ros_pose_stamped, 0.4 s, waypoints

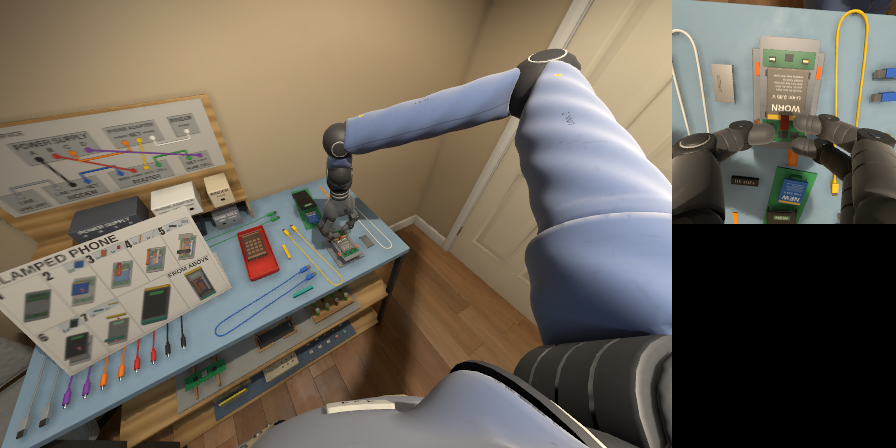R 682 -179 71, 1 -1 -100, -27 96 -1, 19, tips 0 -22 158, 15 20 160, -15 20 160. Base. Head -15 45. Camera 135 -26 694, 68 -17 -71, -25 -97 0
pose: {position: {x: 0.6817, y: -0.1786, z: 0.0714}, orientation: {x: -0.135, y: 0.991, z: -0.004, w: 0.003}}
gripper: {position: 0.0187}
thumb: {thumb_x: 0.0000, thumb_y: -0.0216, thumb_z: 0.1580}
index: {index_x: 0.0152, index_y: 0.0196, index_z: 0.1596}
middle: {middle_x: -0.0152, middle_y: 0.0195, middle_z: 0.1597}
base: {forward: 0.0000, left: 0.0000, turn_left: 0.000}
head: {pan: -0.254, tilt: 0.788}

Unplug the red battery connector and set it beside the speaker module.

pose: {position: {x: 0.6816, y: -0.1793, z: 0.0650}, orientation: {x: -0.135, y: 0.991, z: -0.004, w: 0.003}}
gripper: {position: 0.0155}
thumb: {thumb_x: 0.0000, thumb_y: -0.0198, thumb_z: 0.1587}
index: {index_x: 0.0152, index_y: 0.0186, index_z: 0.1600}
middle: {middle_x: -0.0152, middle_y: 0.0186, middle_z: 0.1601}
